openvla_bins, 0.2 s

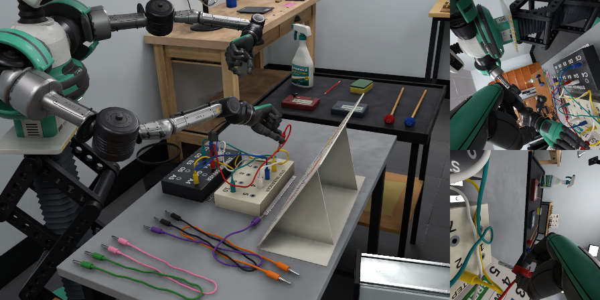R 164 -38 1389, 81 57 16, 14 -44 88, 2, tips 15 35 123, 16 58 124, 7 45 63, -10 43 56, -22 42 51. L 58 -248 1506, 27 77 -58, 96 -17 21, 8, tips 15 -30 124, 15 -63 125, 6 -43 74, -10 -40 66, -22 -39 59. Base. Camera 1550, -7 -89 -46

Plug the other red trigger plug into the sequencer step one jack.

128 128 128 128 128 128 0 128 128 128 128 128 128 128 128 128 128 128 128 128 128 128 128 128 128 128 128 128 23 128 128 128 128 128 128 128 128 128 128 128 128 128 128 128 128 128 128
